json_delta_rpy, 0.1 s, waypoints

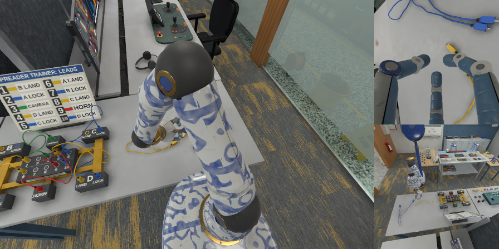R 446 79 938, 50 -50 -71, -50 51 -71, 23, tips 0 -20 147, 17 10 146, -17 10 146. Base. Camera 11 134 1585, 56 -13 -81, -23 -97 0

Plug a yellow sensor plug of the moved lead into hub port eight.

{"arm": {"position": {"x": 9.7, "y": -2.3, "z": -40.0}, "rotation": {"roll": -0.1, "pitch": 0.0, "yaw": -0.3}, "index": {"index_x": -0.6, "index_y": 0.4, "index_z": 0.6}, "middle": {"middle_x": -0.3, "middle_y": 0.1, "middle_z": 0.1}}, "base": {"forward": 0.0, "left": 0.3, "turn_left": 0.0}}
